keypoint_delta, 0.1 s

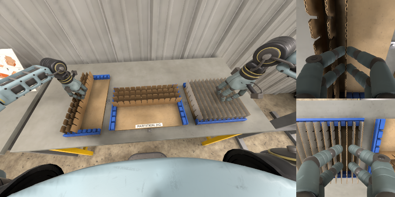R 355 391 266, 0 100 -1, -100 0 -8, 9, tips 19 -12 131, 19 13 131, -19 13 131, -19 -13 131. L -412 518 357, 0 100 0, 100 0 7, 0, tips 19 7 130, 19 -6 131, -19 -6 131, -19 7 131. Base. Head -4 57. Camera 593, 0 84 54, 100 0 0

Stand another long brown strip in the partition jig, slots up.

R500500500t500501500i500500500m500500500r500500500 L504465500500500499500500499t500490495i500517490m500518490r500482491 B500500500
